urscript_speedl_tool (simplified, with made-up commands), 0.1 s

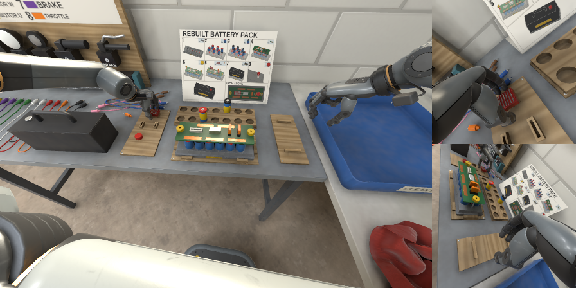R 318 322 356, 0 100 0, -67 0 74, 32, tips 16 22 123, 26 71 124, 6 71 124, -13 40 67. L -280 463 549, 1 100 -1, -6 -1 -100, 50, tips 17 -13 123, 27 -80 125, 6 -80 124, -13 -40 67. Base. Head 9 52. Camera 496, 0 78 62, 100 0 0

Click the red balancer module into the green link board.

right: speedl(in_tool([0.000, 0.000, 0.000, 0.00, 0.00, 0.00]), a=5)
right: rq_move(169)
right: set_thumb([0.000, 0.000, 0.000])
right: set_index([0.000, 0.000, 0.000])
right: set_middle([0.000, 0.000, 0.000])
right: set_ring([0.000, 0.000, 0.000])
left: speedl(in_tool([0.000, 0.000, 0.000, 0.00, 0.00, 0.00]), a=5)
left: rq_move(147)
left: set_thumb([0.000, -0.020, 0.000])
left: set_index([0.000, 0.020, 0.000])
left: set_middle([0.000, 0.020, 0.000])
left: set_ring([0.000, 0.000, 0.000])
set_base([0.000, 0.000, 0.00])
set_head([0.00, 0.00])
